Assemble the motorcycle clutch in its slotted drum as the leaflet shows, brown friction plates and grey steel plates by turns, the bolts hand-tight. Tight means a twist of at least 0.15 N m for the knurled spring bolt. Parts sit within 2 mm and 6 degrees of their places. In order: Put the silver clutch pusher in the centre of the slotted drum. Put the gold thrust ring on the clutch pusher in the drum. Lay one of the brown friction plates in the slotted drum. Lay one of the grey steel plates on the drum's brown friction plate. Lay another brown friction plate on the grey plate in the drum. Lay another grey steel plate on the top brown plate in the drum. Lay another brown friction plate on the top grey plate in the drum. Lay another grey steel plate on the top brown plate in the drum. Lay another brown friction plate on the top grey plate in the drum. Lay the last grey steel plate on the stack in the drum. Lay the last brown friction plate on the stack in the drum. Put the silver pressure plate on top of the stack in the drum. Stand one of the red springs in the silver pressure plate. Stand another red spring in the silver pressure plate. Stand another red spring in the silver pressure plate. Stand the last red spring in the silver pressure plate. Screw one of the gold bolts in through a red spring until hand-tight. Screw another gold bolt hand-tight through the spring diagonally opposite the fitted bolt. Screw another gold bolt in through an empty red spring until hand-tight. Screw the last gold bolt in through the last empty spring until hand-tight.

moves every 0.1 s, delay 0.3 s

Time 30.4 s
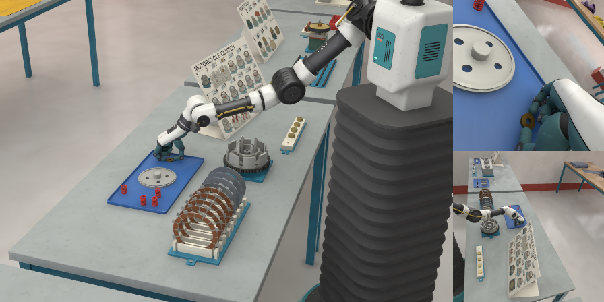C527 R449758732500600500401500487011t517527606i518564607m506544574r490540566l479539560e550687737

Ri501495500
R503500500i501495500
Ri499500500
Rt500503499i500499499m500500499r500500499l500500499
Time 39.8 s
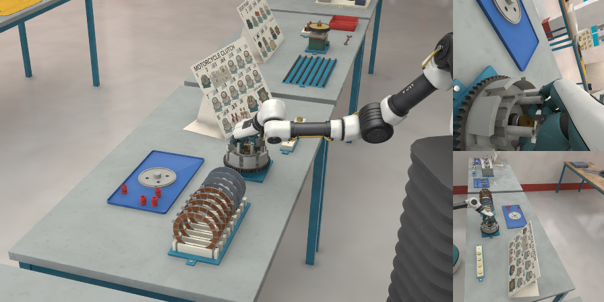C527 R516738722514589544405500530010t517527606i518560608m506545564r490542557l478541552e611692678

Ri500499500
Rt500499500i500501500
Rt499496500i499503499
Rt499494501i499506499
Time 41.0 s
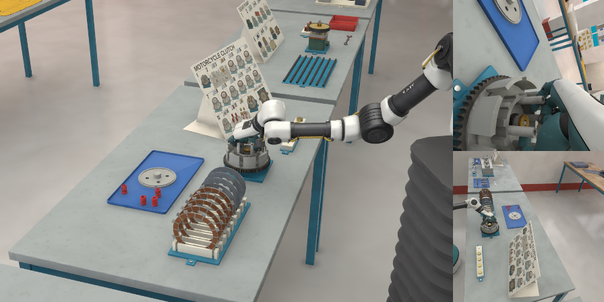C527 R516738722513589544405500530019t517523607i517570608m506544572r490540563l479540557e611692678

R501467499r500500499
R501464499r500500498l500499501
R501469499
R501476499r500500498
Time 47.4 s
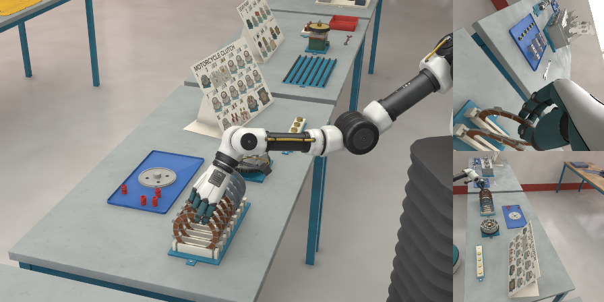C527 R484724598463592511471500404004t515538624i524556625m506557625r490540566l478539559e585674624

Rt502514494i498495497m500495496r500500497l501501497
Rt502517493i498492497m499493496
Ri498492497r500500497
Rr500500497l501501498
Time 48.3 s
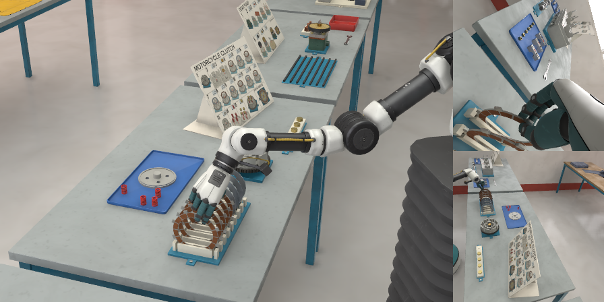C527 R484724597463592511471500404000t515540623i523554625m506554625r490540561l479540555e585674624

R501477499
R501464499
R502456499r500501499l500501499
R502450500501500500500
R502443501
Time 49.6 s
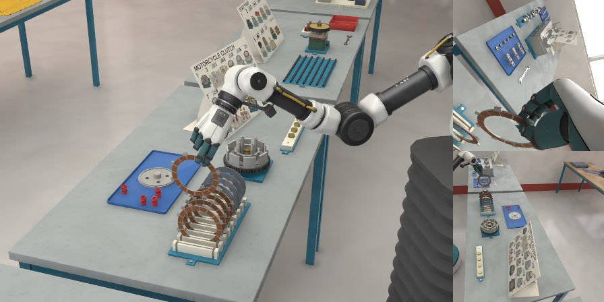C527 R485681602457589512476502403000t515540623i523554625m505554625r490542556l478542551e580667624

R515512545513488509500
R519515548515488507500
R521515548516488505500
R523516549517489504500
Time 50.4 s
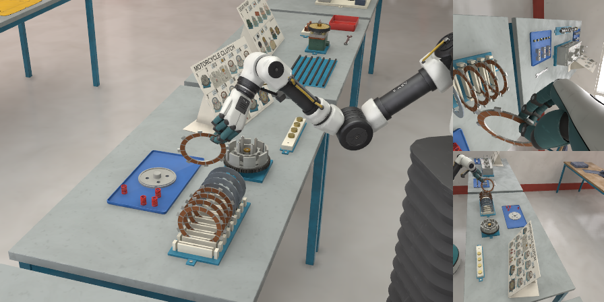C527 R493684635434573521503530405000t515540624i523553625m505554625r490543556l478542551e587681645

R526516549518491502500
R526516549518491503500
R526516548518491503500
R527516548519491502500
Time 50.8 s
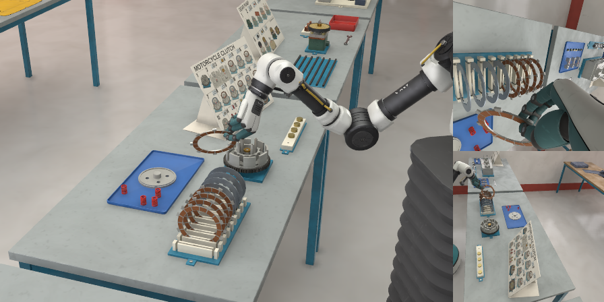C527 R502691655428563528514552416000t515540624i523553625m505554625r490543556l478542551e596688659

R526516548519491502500
R525516547519491502500
R525517547518490503500
R526518546518490503500
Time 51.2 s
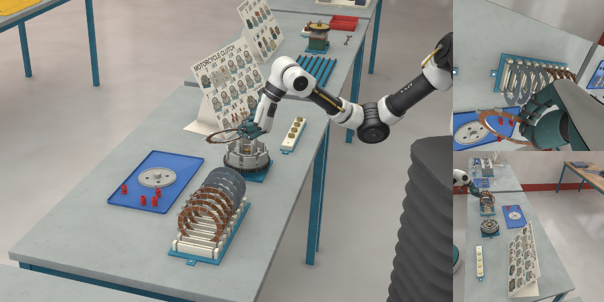C527 R512697675422553533521572434000t515540624i523553625m505554625r490543556l478542551e609691678

R525520546518490503500
R524520544518490503500
R522521541518491503500
R519521535516491502500
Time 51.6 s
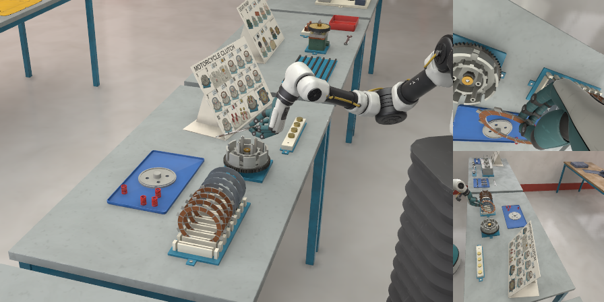C527 R521704694416542534525586456000t515540624i523553625m505554625r490543556l478542551e627685699

R514520526514492502500
R508517516510494502500
R505513508506496501500
hold
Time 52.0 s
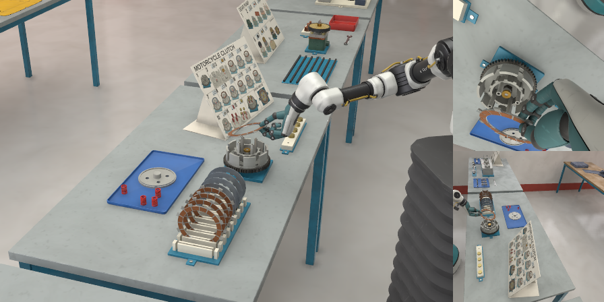C527 R529713711410531531526595481000t515540624i523553625m505554625r490543556l478542551e641669716

hold
hold
hold
hold
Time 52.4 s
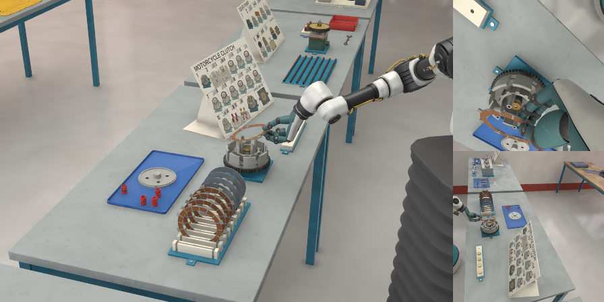C527 R532718716408526528525597492000t515540624i523553625m505554625r490543556l478542551e645668716

R499499498
hold
R499499498
hold
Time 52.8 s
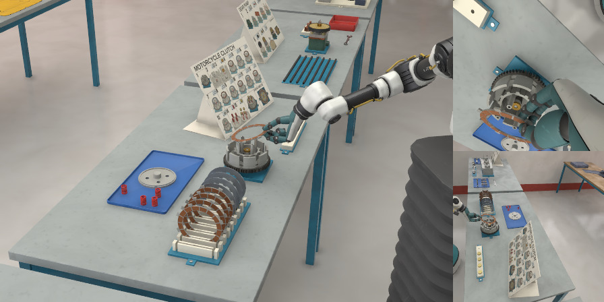C527 R532718716408526528525596492000t515540624i523553625m505554625r490543556l478542551e645668716

hold
hold
R497509501500501502500
R494520502499501503500
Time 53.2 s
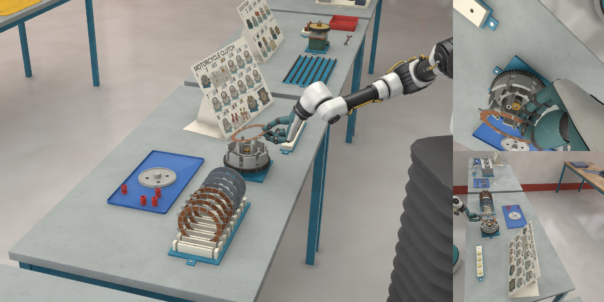C527 R531718715408526528525596492000t515540624i523553625m505554625r490543556l478542551e645670716

R495525501
R497520499499500499500
R499513499499500495500
R500508499498500493500
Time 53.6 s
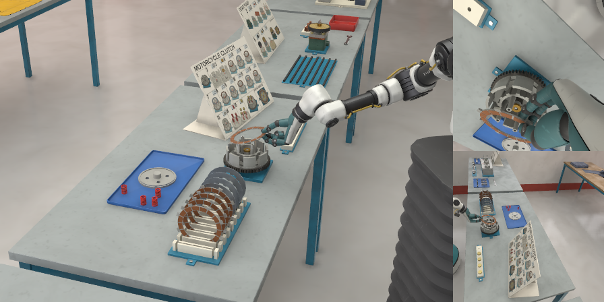C527 R530722716407525529523597491000t515540624i523553625m505554625r490543556l478542551e645676712

R501504498497500491500
R502503498497500489500
R502501498498500490500
R502501499498500491500
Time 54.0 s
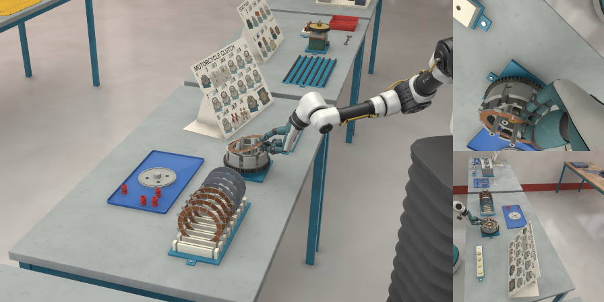C527 R530729716409530528528596489000t515540624i523553625m505554625r490543556l478542551e644682706

R502501499
hold
hold
R523508492t501511496i499494498m500496498
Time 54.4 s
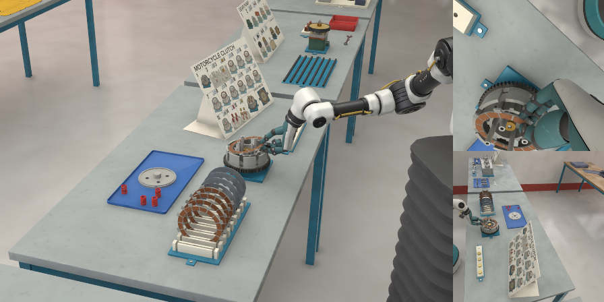C527 R530730716413542527540591487000t515540624i523553625m505553625r490543556l478542551e639682706

R541514486t500504499i500498499m500499499
R538513487t500500499i500502500m500501500
R518502492t500491501i501508501m500507501r500499501l500499501
Rt500490501i501509501m500509501r500499502l500500503
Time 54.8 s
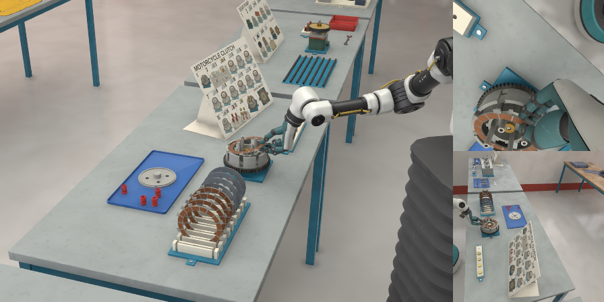C527 R532731715414543527541590486000t514539624i523553625m505553625r490543556l478542551e640681707

Ri500508500r500498506l500499504
Rm501505500r500499504l501497504
Rl501498505
R499498499499500500500t501499500r500498503
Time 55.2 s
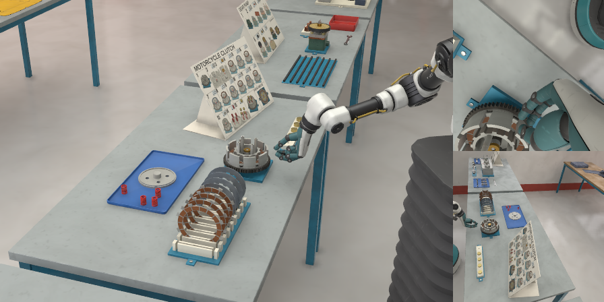C527 R542734712414543527541590486007t515536624i524558625m505558625r490542557l478541552e648678711

R499494495495503501500r500498503
R497490489489507502500r500499503l500500502
R493486476483510503500r500500502
R488484464478512504500
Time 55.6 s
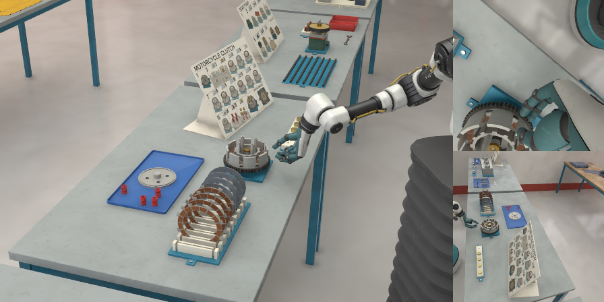C527 R541734712414544527541590486015t515532624i524562625m506562625r490540561l478539558e648677711

R485484452474514505500r500501501l501500500
R483486446473514505500r500501501
R480487441473515505500
R478488439473515504500r500500501
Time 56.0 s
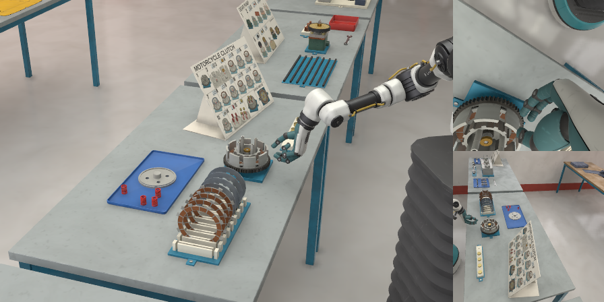C527 R539730704416546528535586463016t515532624i524562625m506562625r490539565l478539560e646674713

R476489437473516503500
R474490438475516502500
R472491438476517500500
R471492439477516499500
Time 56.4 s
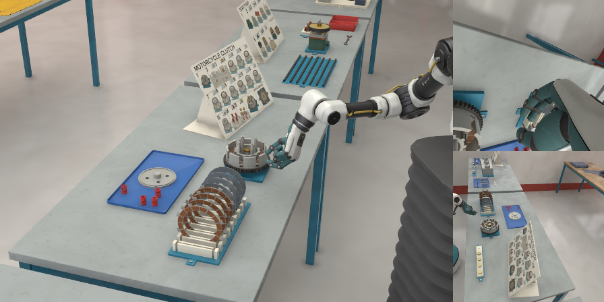C527 R532726682418551527518567428016t515532624i524562625m506562625r490540565l479539559e642687701

R470493440477517499500
R471494442477517499500
R473494448478516499500
R478495458480515500500
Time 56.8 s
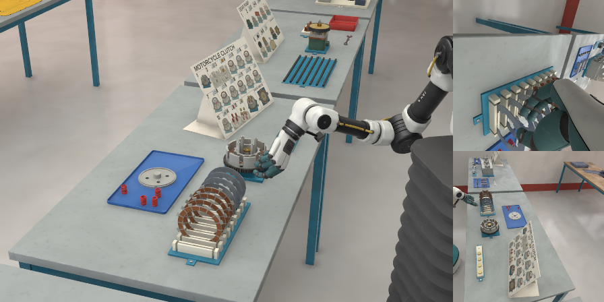C527 R522723658424560526499539408016t515532624i524562625m506562625r490540566l479539559e631702675

R485497473484512501500
R492499485488508501500
R497499494494504501500
hold
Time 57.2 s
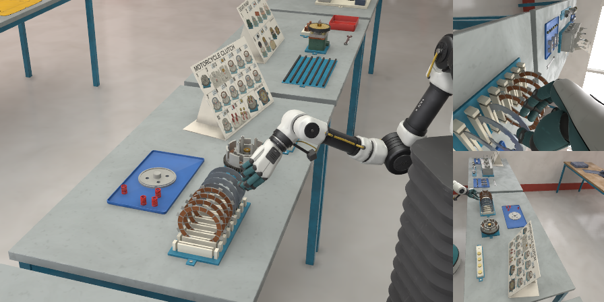C527 R511721638431569523478511403016t515532624i524562625m506563625r490540566l479539559e623705652

hold
R501498499500500500500
hold
R496502502
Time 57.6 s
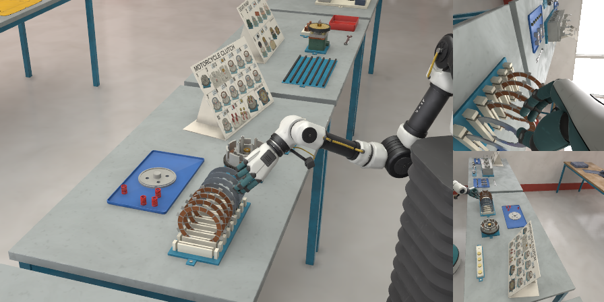C527 R509722634432571521471500404016t515532624i524562625m506563625r490540566l479539559e622705649

R489510507
R484515509
R484516507
R488511503
R495505500
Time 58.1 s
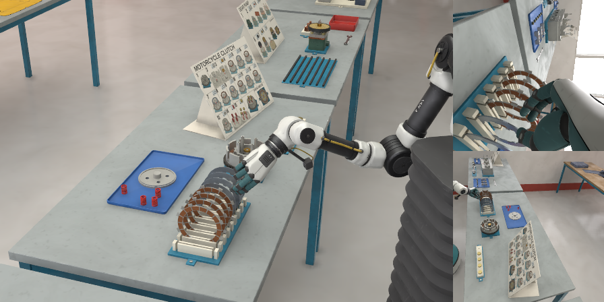C527 R507723635432571521471500404016t515532624i524562625m506563625r490540566l479539559e621705650

Rm500501501
R501499498500500500500m500503501
Rm500503502
Rt500504500i500497500m500497501
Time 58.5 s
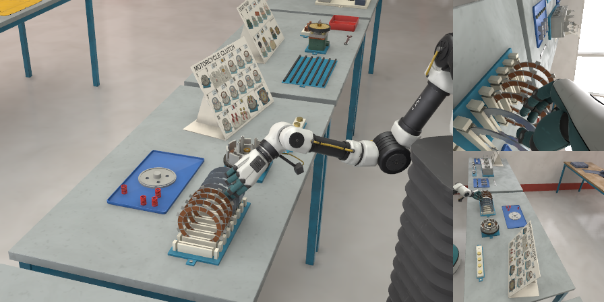C527 R502729637432571521471500404015t515532624i524562625m506560624r490540566l479539559e617703651

hold
Rm500495500
Rt500503501i500497501m500494500
Rt500503501i500497501m500495500
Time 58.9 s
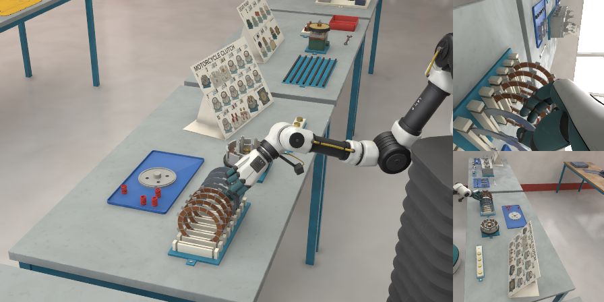C527 R502729637432571520471500404012t515533624i524561625m506559625r490540566l479539559e617703651

Rt500504500i500496500m500495500
Rt500506500i500494500
Rt499506500i500494500m500499500
Rt500502499m500498499
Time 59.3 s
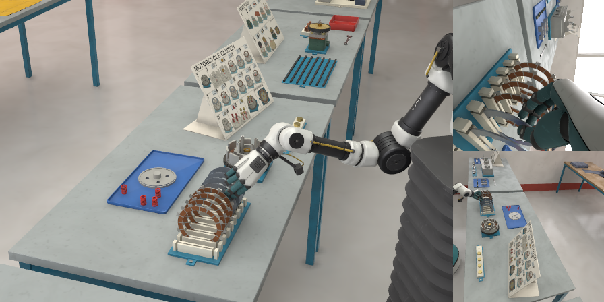C527 R502729637433571521471500404003t515537625i524558626m506553626r490540566l479539559e617703651

Rt501509497i499497498m500494497r500501499
Rt502516493i498494496m499490495r500500497l500500497
Rt502522491i498492496m499488494
Rr500500497
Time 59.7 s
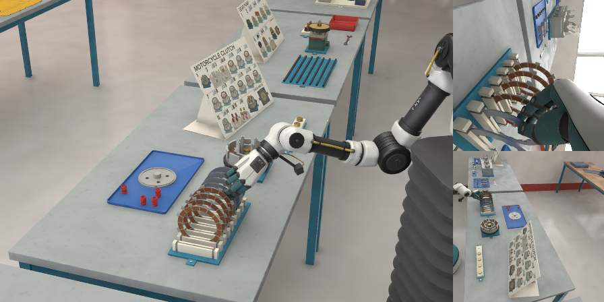C527 R502729637432571521471500404000t515539625i524553626m506553626r490540566l479539559e617703651

R501498499i498492497r500500497l501501498
Rm497488494l501501498
Rr500500497l501501498
Rr499500497l500500498
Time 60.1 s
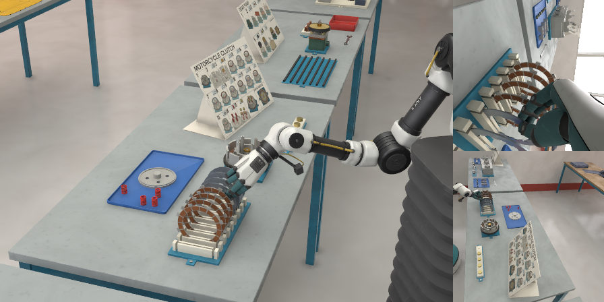C527 R502729637432571521471500404000t516540625i524552625m508552626r491540562l479539557e617703651

R501498498
Rr500501497l500500498
hold
hold
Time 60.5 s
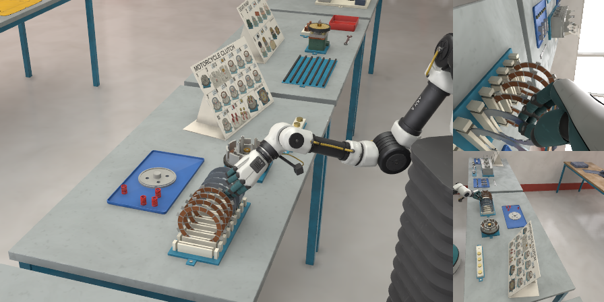C527 R502729637432571521471500404000t515540624i523552625m506552626r490540559l479540554e617703651

R500498499i499493497r499501499l500501499
R500496499
R501484499
R501470499m499488493r500502499l500501499
R501457499502499500500
